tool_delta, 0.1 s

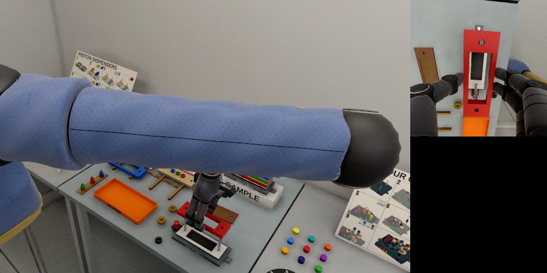R 56 812 742, -3 100 -4, -54 -5 -84, 50, tips 0 -37 176, 15 36 178, -15 36 178. Base. Camera 948, 4 56 83, 100 -7 0

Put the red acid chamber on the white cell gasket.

R500500501500500500485t500519494i500484497m500484497 B500500500
